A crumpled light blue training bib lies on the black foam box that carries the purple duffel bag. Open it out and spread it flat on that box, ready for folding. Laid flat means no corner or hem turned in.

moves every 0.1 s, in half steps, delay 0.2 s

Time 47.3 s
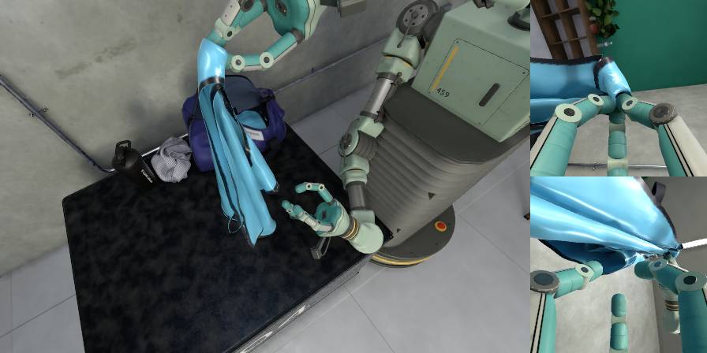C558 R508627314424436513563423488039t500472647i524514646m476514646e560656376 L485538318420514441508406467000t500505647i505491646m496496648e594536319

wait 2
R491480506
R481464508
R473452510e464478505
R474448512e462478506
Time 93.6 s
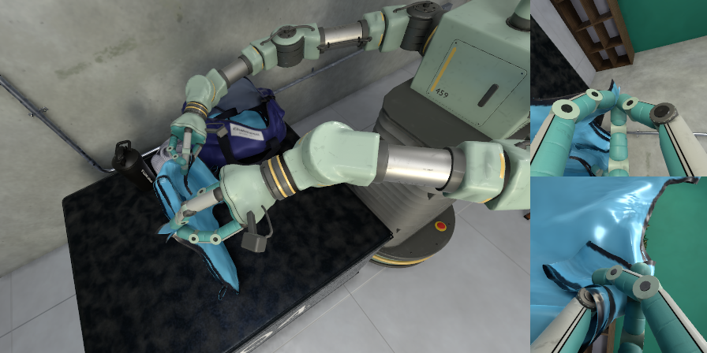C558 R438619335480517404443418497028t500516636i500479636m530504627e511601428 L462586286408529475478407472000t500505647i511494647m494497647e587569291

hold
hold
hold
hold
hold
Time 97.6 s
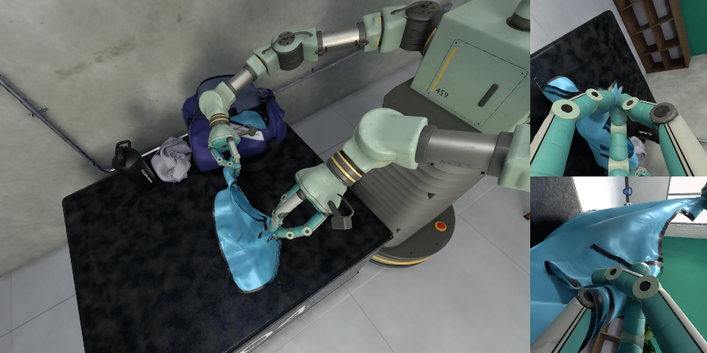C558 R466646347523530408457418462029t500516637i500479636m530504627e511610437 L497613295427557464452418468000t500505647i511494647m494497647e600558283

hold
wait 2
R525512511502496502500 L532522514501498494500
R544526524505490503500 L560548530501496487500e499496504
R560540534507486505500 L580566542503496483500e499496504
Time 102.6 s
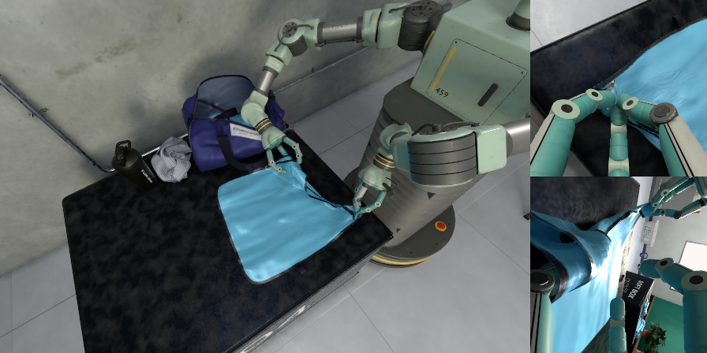C558 R509680377554545429490419442050t500466647i528517647m471516647e518615464 L560686337462580453429442459000t500505647i511494647m494497647e571592315

hold
hold
hold
hold
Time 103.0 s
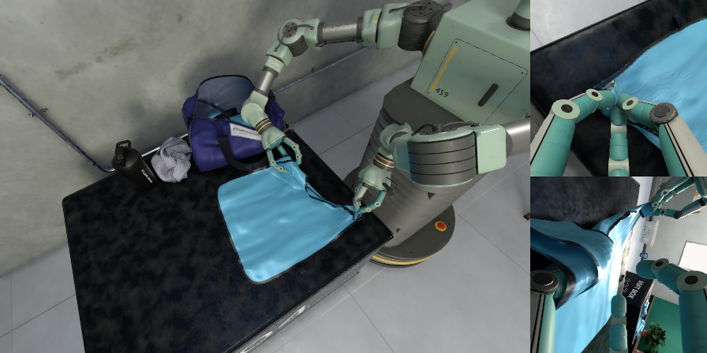C558 R509680377554545429490419442042t500471647i525515647m475515647e518615464 L560686337462580453429442459000t500505647i511494647m494497647e571592315

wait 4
R520500510 L504502501498502498500
R539502520498498502500 L505504503495502497500
R553506530 L507508505495504497500
R558506533498496502500 L507508505493504497500
R558512533501498504500 L509510504493504497500
R558516531503500505500 L509512506493504497500
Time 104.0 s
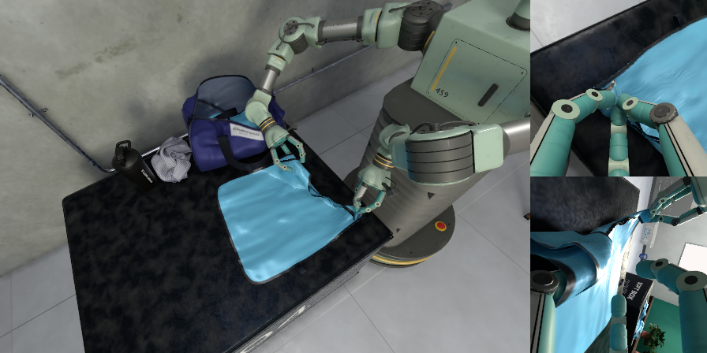C558 R514681379554545429491419442042t500471647i525515647m475515647e519615468 L560687338463579452428443461000t500505647i511494647m494497647e570593316

R555522529506502507500 L509514506493504497500
R553526530506504509500 L510514508493504497500
R552530532506504511500 L509514506493504497500
R550530532506504511500 L512514508
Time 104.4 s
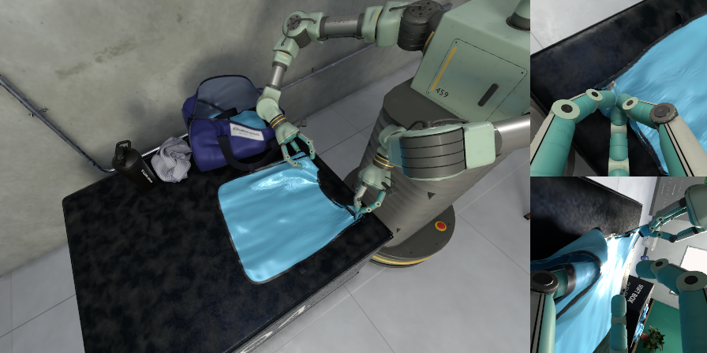C558 R523684385553548430494419441042t500471647i525515647m475515647e523615475 L561689339463578450426442465000t500505647i511494647m494497647e569595320

R549530531506506511500 L512514508494504499500
R549530531506506511500 L512514508494504499500
R552528532506506509500 L512516508493504497500
R552522534508506509500 L512516508493504497500
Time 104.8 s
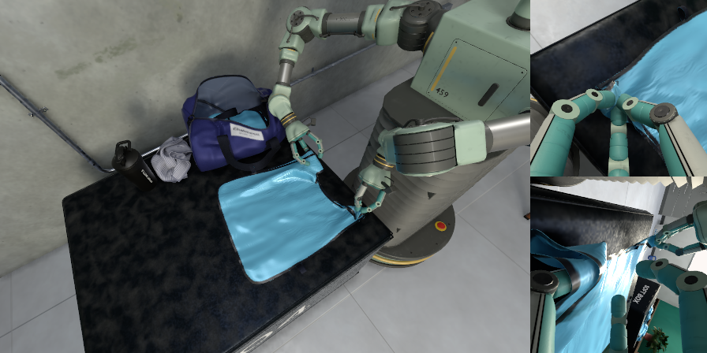C558 R531689390548553430497421438042t500471647i525515647m475515647e526614482 L563692340463577448425442469000t500505647i511494647m494497647e568597324

R554516536508508507500 L512518508493504497500e499532516
R555508538508508507500 L512518508492506500500e499534515
R548490543510506510500 L512520508492506500500e501540512
R534470546513502514500 L512520510492506500500e501538512
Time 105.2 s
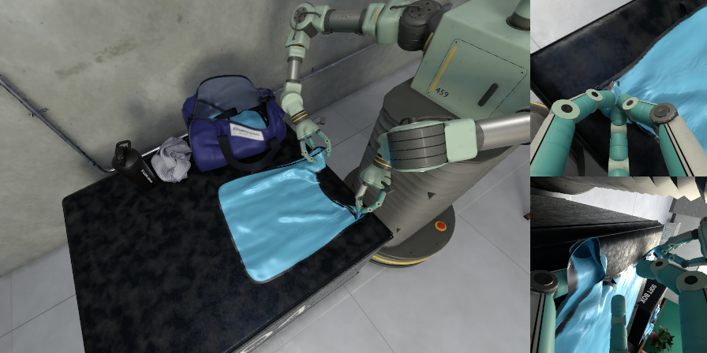C558 R539694395542558430498424435042t500471647i525515647m475515647e530614487 L564695341462575446423442473000t500505647i511494647m494497647e568601328

R511444543514496519500 L510516508494506499500e500528510
R489426537515490523500 L509512506496504499500e502524508
R476416534516486527500 L507508505496504499500e501518506
R470416533518486527500 L507506503e500512502
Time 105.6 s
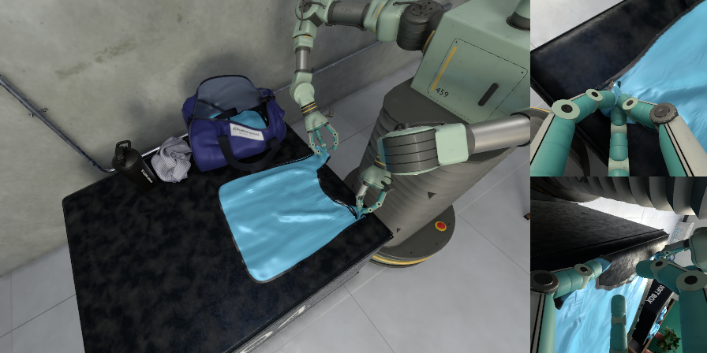C558 R544691403537565433502428431042t500471647i525515647m475515647e536608495 L566698342461573444422441478000t500505647i511493647m494497647e568607330

R478440523512490520500 Li475515482
R488466513
hold
hold
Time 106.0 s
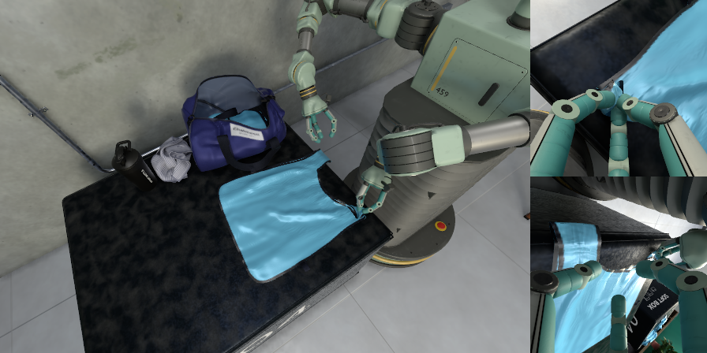C558 R540679408531575442517435426042t500471647i525515647m475515647e542602502 L567700343460572443421441481000t500505647i511493647m494497647e568609331

hold
R502498500500500502500
hold
hold
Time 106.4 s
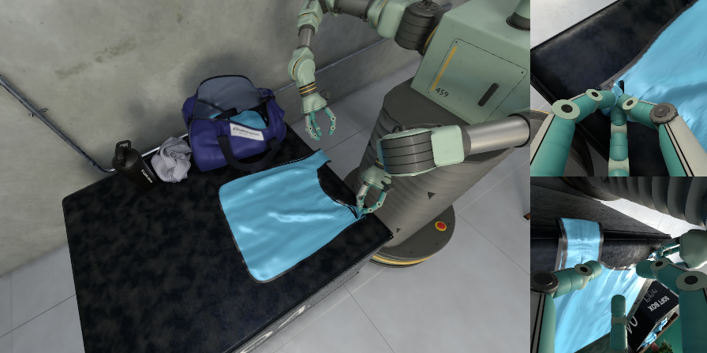C558 R539677409530576443519437425042t500471647i525515647m475515647e543602502 L567700343460572443421441481000t500505647i511494647m494497647e568609331

hold
hold
Re498508498
Re502510500
R502496500
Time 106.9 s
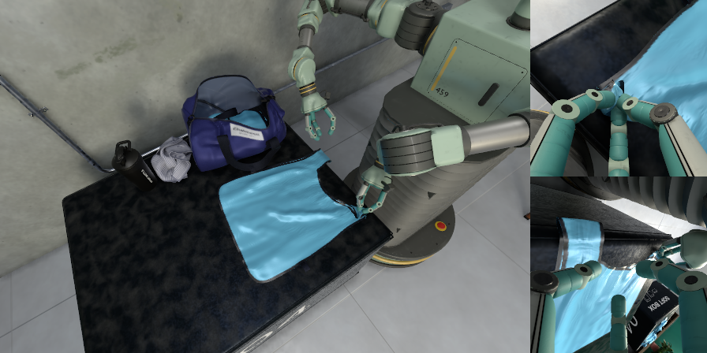C558 R539677409530577443519437425042t500471647i525515647m475515647e543602503 L567700343460572443421441481000t500505647i511494647m494497647e568609331

Re500512500
hold
L502498500
Re498508498
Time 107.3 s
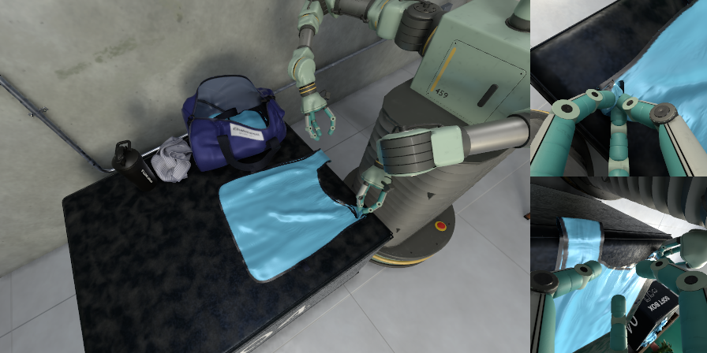C558 R539677409530577443519437425042t500471647i525515647m475515647e543603503 L567700343460572443421441481000t500505647i511494647m494497647e568609331

Re500510498
hold
Re498508498
Re498508498
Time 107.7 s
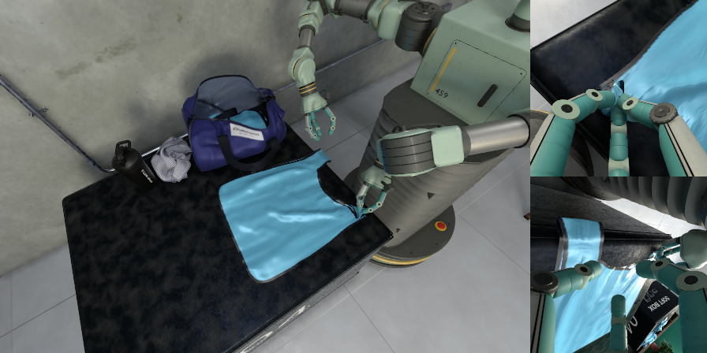C558 R539677409530577443519437425042t500471647i525515647m475515647e544603503 L567700343460572443421441481000t500505647i511494647m494497647e568609331

Re498508498
Re498508498
Re498508498
Re498508498
Re498508498
Re498508498
Re498508498
Re498508498
Re498508498
Re498508498
Re498508498
Re498508498
Re498508498
Re498508498
Re498508498
Re500510498
Re519554510
Re525566511
R507500503498506500500e567628527
R510498508490520502500e628694534
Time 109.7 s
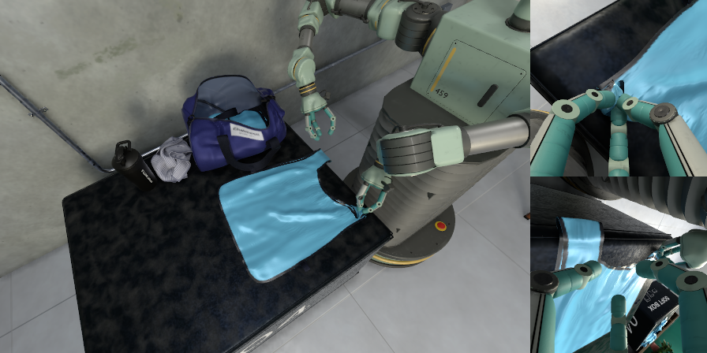C558 R539678409530577443519437425042t500471647i525515647m475515647e544604503 L567700343460572443421441481000t500505647i511494647m494497647e568609331

R516518517484536503500e684742539
R519538533477556505500e740762554
R519554559469584507500e817770568
R517568590460612506500
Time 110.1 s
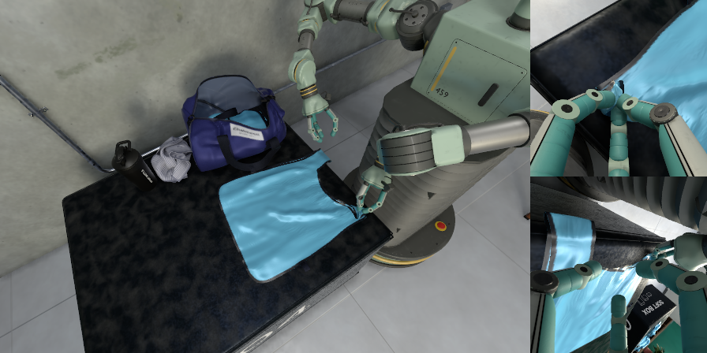C558 R542676404534576444524436427042t500471647i525515647m475515647e542610501 L567700343460572443421441481000t500505647i511494647m494497647e568609331

R514580624457636507500
R510592655457656507500
R508604684460670504500
R510614704464678503500
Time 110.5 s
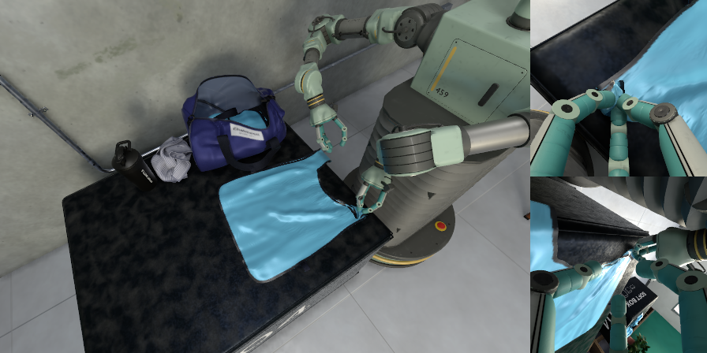C558 R548678393534565432523424439042t500471647i525515647m475515647e550634499 L567700343460572443421441481000t500505647i511494647m494497647e568609331

R516624711472676504500
R527630697479662506500
R537628656486638511500
R535614599491608514500
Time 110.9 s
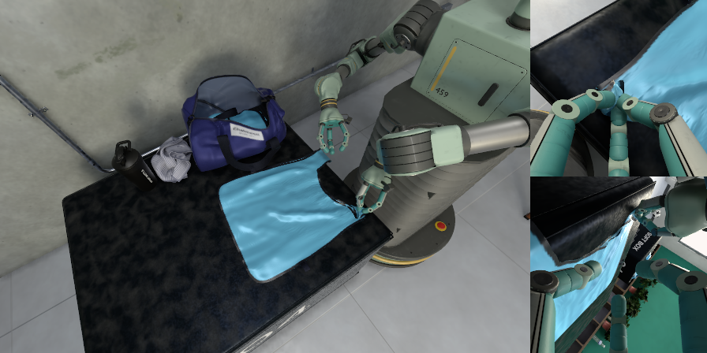C558 R548685397494543410493410458042t500471647i525515647m475515647e601661500 L567700343460572443421441481000t500505647i511494647m494497647e568609331

R516586538495572513500
R490552492496540511500
R474526473
R468510466
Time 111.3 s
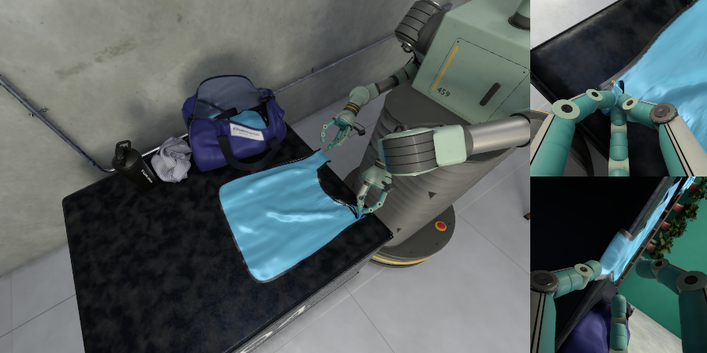C558 R550702417438534429477406476042t500471647i525515647m475515647e652662476 L567700343460572443422441481000t500505647i511494647m494497647e568609331

R466500466
R469498470
R479498480
hold
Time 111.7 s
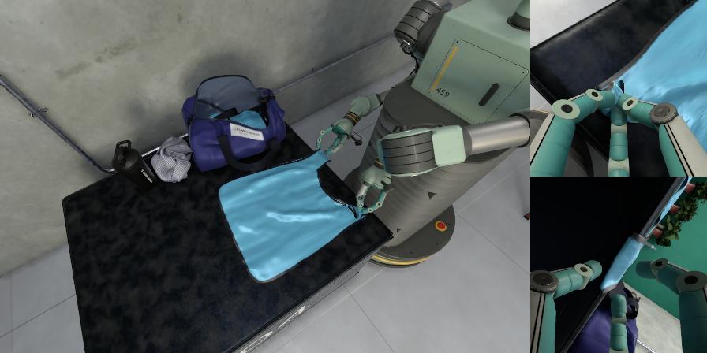C558 R545706412432531434477405479042t500471647i525515647m475515647e651668467 L567700343460572443421441481000t500505647i511494647m494497647e568609331

hold
R502496498
hold
hold
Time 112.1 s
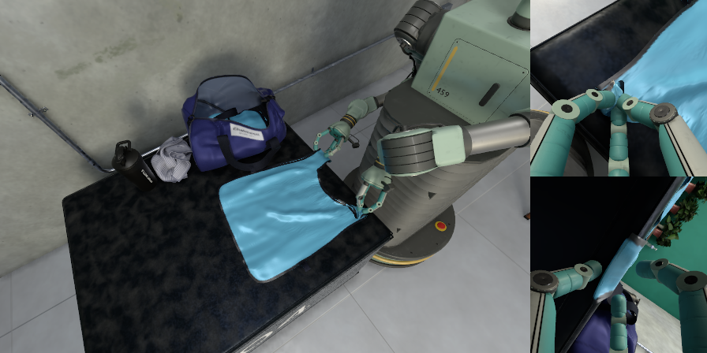C558 R542706410432531434477405479042t500471647i525515647m475515647e649670466 L567700343460572443421441481000t500505647i511494647m494497647e568609331

R497500496t500502500i498499500m502499500
R495502495t500505500i496497500m505497500
Rt500505500i496497500
R498500498t500505500i496497500m505497500
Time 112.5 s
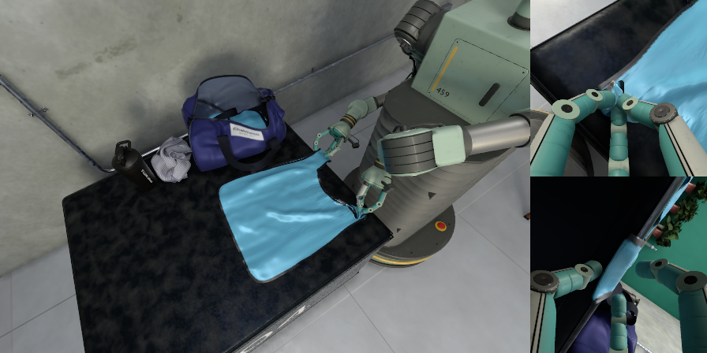C558 R542706409432531434477405479040t500472647i524514647m476514647e649670466 L567700343460572443421441481000t500505647i511494647m494497647e568609331

Rt500505500i495498500m505497500
Rt500505500i495498500m505497500
Rt500506500i495498500m505497500
Rt500507499i495497500m505497500
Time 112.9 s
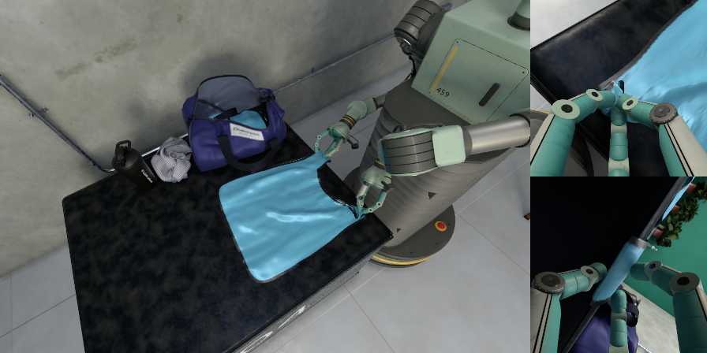C558 R542707409432531434477405479028t500477647i519511647m482511647e648671465 L567700343460572443421441481000t500505647i511494647m494497647e568609331

Rt500508499i495497500m505497500
Rt500508499i495497500m505497500
Rt500508499i495497500m506496499
Rt500509499i495497500m506495499
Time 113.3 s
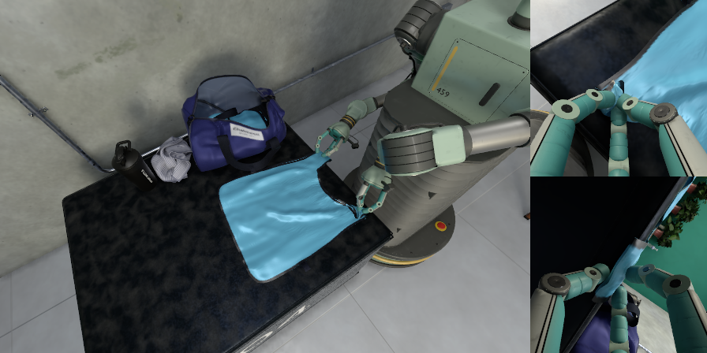C558 R542707410432532434477405478019t500480648i514508647m486509648e648671465 L567700343460572443421441481000t500505647i511494647m494497647e568609331

Rt500510498i494496499m506495499
Rt500511498i494495499m506494499
Rt500513497i493495498m503496498
Rt500513497i497497498
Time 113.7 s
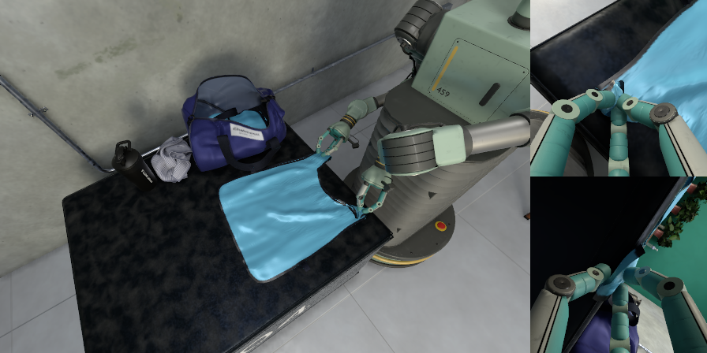C558 R542707410432532434476405478014t500482650i510508648m490508649e648671466 L567700343460572443421441481000t500505647i511494647m494497647e568609331

Rt500514496
Rt500515496m502496498
Rt500515496
Rt500515496
Rt500516492i492492495m510491494
Rt500524487i482487488m519485487
